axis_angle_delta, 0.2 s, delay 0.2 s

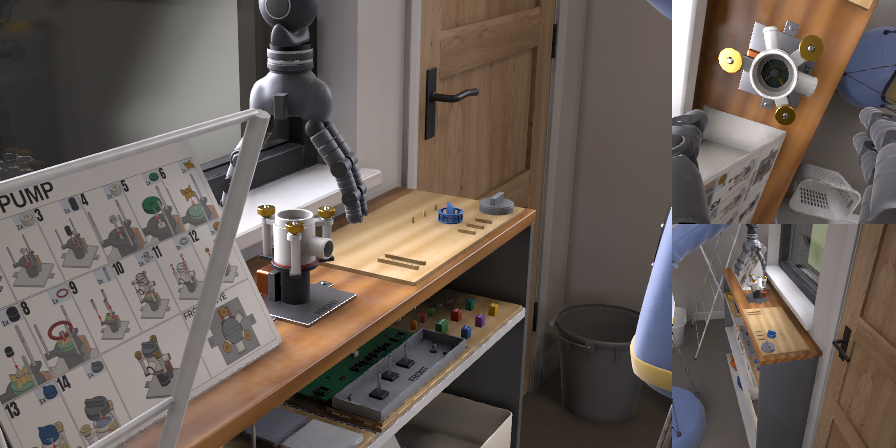R 612 247 1032, 0 -1 -100, -95 -32 0, 152, tips 0 -92 176, 15 90 178, -15 90 178. Camera -175 1274 1427, 54 -78 -32, -82 -57 0

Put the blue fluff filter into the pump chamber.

position: 0.2 -4.5 2.2; rotation: 0.02 -0.09 1.00 0.7; gripper: 12.2; thumb: 0.0 1.8 0.0; index: 0.0 -2.1 0.0; middle: 0.0 -2.0 0.0
